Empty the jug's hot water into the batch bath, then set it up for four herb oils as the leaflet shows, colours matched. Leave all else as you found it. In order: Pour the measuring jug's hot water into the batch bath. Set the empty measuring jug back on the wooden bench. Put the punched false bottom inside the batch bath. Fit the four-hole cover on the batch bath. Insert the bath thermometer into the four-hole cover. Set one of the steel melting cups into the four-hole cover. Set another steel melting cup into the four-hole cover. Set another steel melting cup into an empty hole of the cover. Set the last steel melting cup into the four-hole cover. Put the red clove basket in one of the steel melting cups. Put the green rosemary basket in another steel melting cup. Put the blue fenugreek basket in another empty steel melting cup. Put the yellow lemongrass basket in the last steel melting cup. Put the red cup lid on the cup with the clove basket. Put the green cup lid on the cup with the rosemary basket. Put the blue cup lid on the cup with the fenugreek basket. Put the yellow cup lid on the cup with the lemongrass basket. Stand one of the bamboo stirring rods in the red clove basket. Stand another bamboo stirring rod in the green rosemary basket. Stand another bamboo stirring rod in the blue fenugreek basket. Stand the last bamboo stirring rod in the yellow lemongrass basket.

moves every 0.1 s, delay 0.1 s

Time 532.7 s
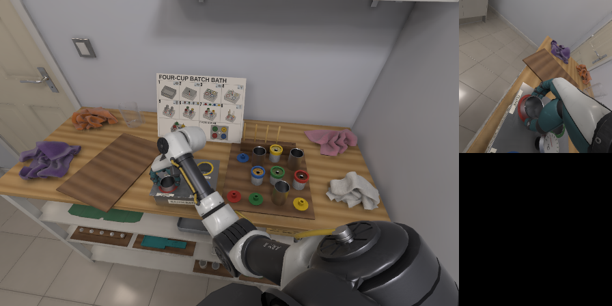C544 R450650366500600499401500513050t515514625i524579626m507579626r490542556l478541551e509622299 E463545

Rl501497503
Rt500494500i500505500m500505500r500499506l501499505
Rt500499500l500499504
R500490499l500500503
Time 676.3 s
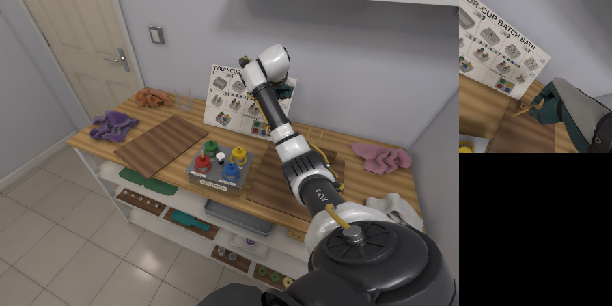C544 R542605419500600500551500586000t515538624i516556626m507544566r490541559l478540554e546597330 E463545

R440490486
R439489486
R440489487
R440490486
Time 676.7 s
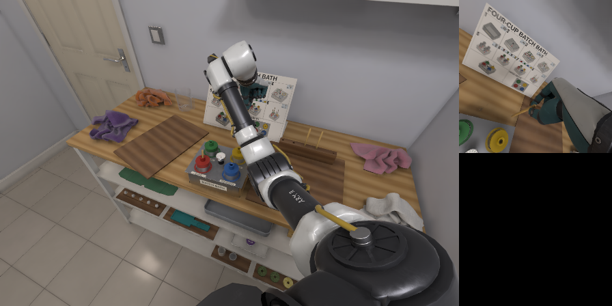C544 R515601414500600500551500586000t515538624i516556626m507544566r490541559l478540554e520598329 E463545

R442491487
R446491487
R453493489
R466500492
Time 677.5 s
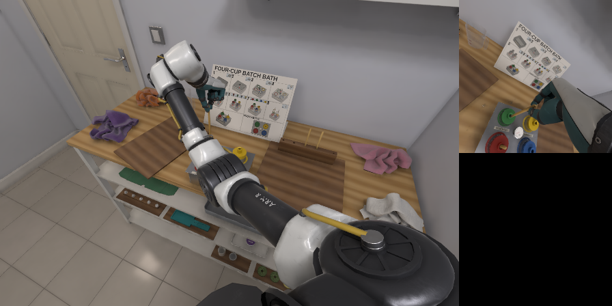C544 R486600408500600500551500586000t516538625i516556626m507544566r490541559l478540554e501593324 E463545

hold
hold
hold
hold
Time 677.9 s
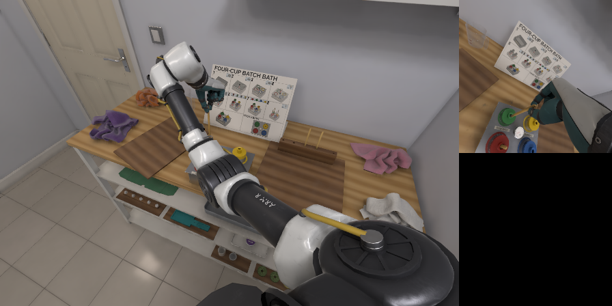C544 R486601408500600500551500586000t516538625i516556626m507544566r490541559l478540554e500594324 E463545

R500503498503500500500
R500508496505500499500
R500512496
R500512497
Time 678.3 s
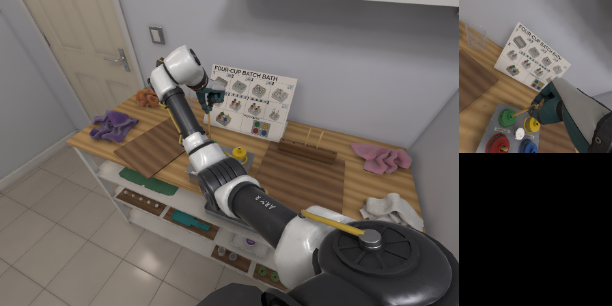C544 R486602408501600503551497586000t516538625i516556626m507544566r490541559l478540554e501596322 E463545

R500517498
R500523498
R500528498
R500530499
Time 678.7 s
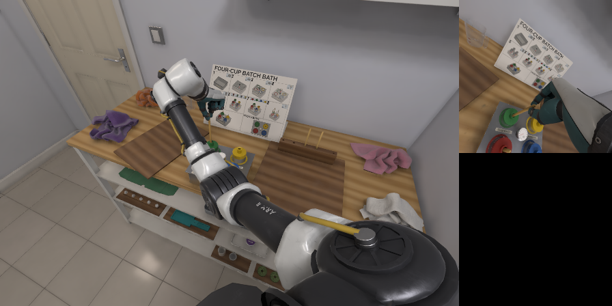C544 R486610408501600504551496586000t516538625i516556626m507544566r490541559l478540554e502600320 E463545

R499532498
R499531498
R500531498
R500529499
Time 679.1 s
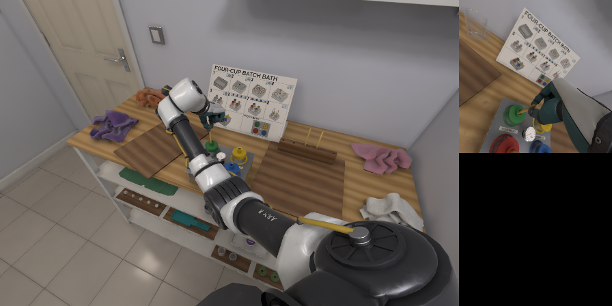C544 R486624408501600504551496586000t516538625i516556626m507544566r490541559l478540554e505607316 E463545

R500524499
R500516498
R500507498
hold
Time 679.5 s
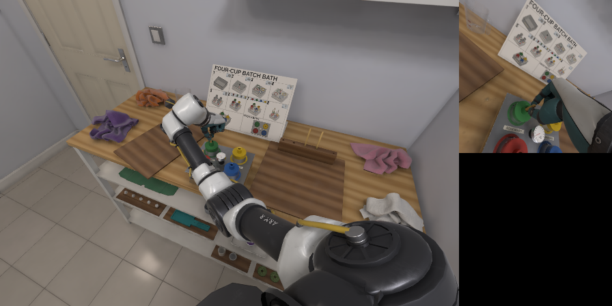C544 R486633408501600504551496586000t516538625i516556626m507544566r490541559l478540554e506609314 E463545

hold
Rt500504499i501496499
R500499499t500501500i500499500
Rt500498500i500502500
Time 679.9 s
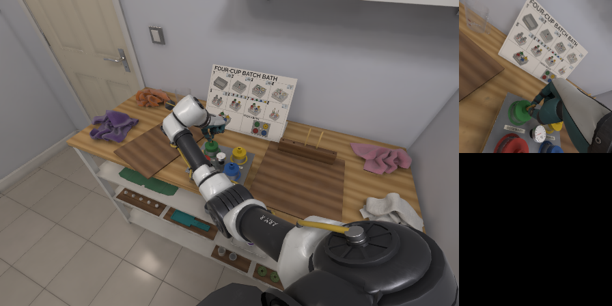C544 R486633408501600504551496586000t516538625i516556626m507544566r490541559l478540554e506609314 E463545

Rt500496500i499504500
Rt500491499i499508499m500500502r500500502l500500501
Rm500498504r500500503l501499503
Rt499495500m500499504r500500503l501498503
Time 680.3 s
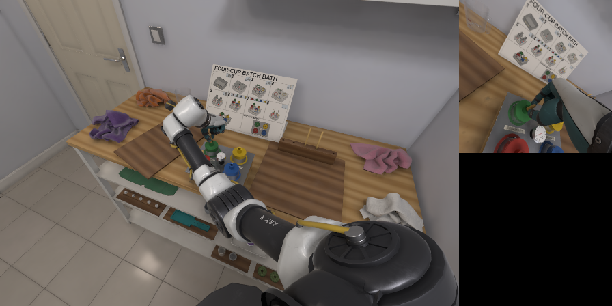C544 R486634408501600504551496586003t516534625i516560626m507544566r490541560l478540554e506609314 E463545

Ri500501500m500499504r500500503l501498503
R500490498l500500502
R501476499t500501500m500500502r500500502l500500502
R513471501m500500502r500500502
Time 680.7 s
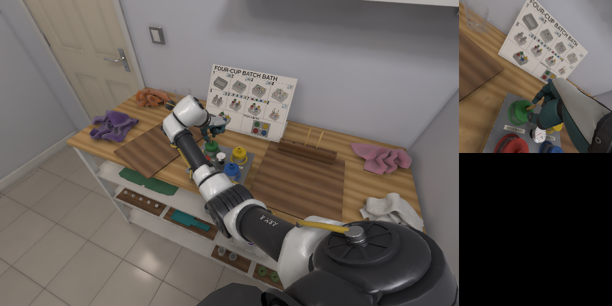C544 R486632408501600504551496586010t515529625i515564625m507543572r490541564l479539558e506608315 E463545

R534481503500501500500l500500502
R551493505499502500500m499501502r500499501
R558497506499502500500r500499501
R558496506499502500500
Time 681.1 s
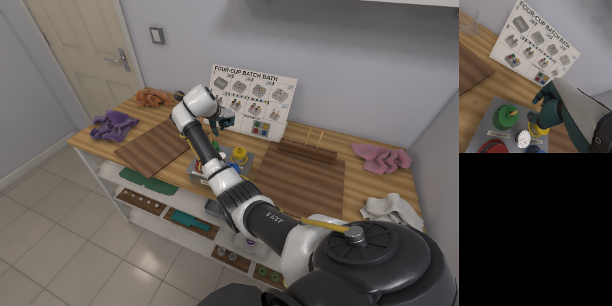C544 R498626409501600504552496585009t515530624i516564625m507543573r490541565l479539560e513609318 E463545

R557496506500502500500
R556496506500502500500
R556497506500502500500
R557496506499503500500
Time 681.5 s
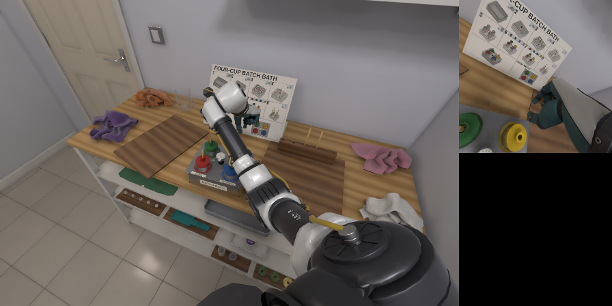C544 R520625412501600503554497584009t515530624i516564625m506544574r490540566l479539560e531611321 E463545

R556496506
R557496506499502500500
R558497506500502500500
R557496506500503500500
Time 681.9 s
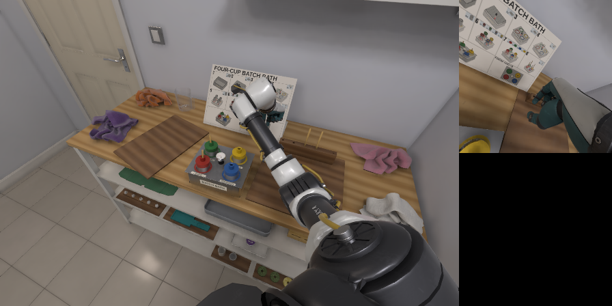C544 R542625415501600501557498582009t515530624i516564625m506544574r490540566l479539560e551607322 E463545

R556496506
R556496506500502500500
R557496506500502500500
R553497506500502500500
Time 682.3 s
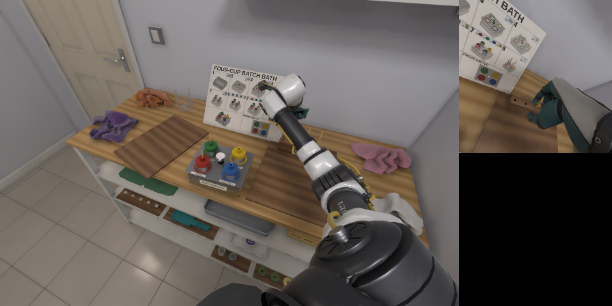C544 R567624419500600501559499580009t515530624i516564625m506544574r490540566l479539560e573597321 E463545

R547497505500502500500
R535502503
R522507501500501500500
R510510500
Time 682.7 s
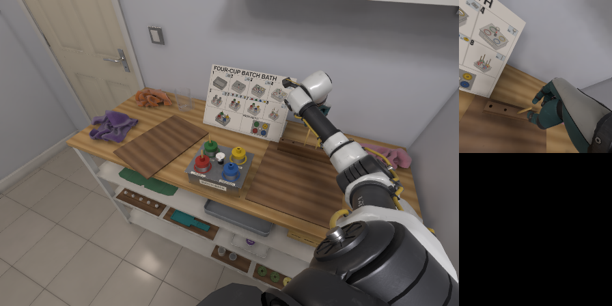C544 R583624421500600501561499579009t515530624i516564625m506544574r490540566l479539560e579592321 E463545

hold
R500500499
hold
hold
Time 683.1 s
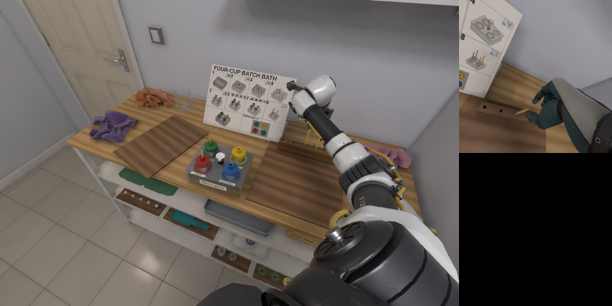C544 R586627421500600500561500579009t515530624i516564625m506544574r490540566l479539560e579592321 E463545

hold
hold
hold
R499507498t500504499i500497499l500500499
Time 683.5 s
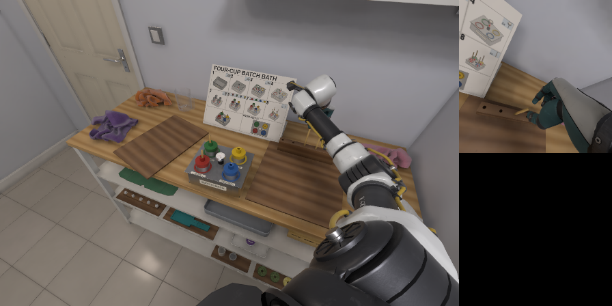C544 R586627421500600500561500579009t515530624i516564625m506544574r490540566l479539560e579592321 E463545

R500515499t500506499i500495499m500500497r500500497l501500498
R501521499t500502500i500498500m501500500r499500500l501500500
R501519499t500504499i500496499m500500498r500500498l500501499
R500511498t500498501i500502501m500500502r500500502l500500501
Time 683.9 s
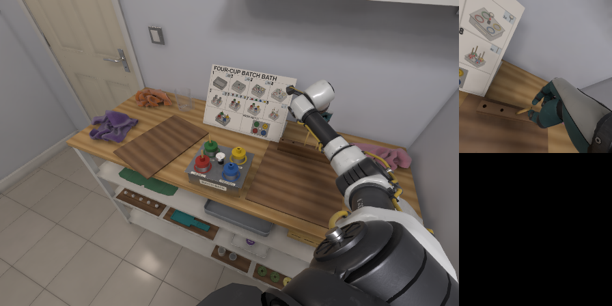C544 R586634421500600500561500579004t515534624i516561625m506544573r490540565l479539559e577595320 E463545

Rt500503499i500498499m499500500r500501500l500501500
Rt500503499i500497499m500500498r500501498l500500498
R500498498t500504500i500497500m500500501r500500501l500500501
Rt500501501i500499501
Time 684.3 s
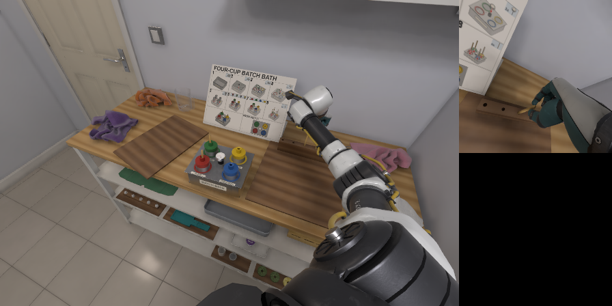C544 R586636421500600501561500579001t515535623i516559624m506544573r490541565l479539559e577595320 E463545

Rt500501501
Rt500503501i500497501
Rt500504500i500496500
Rt500505500i501495500
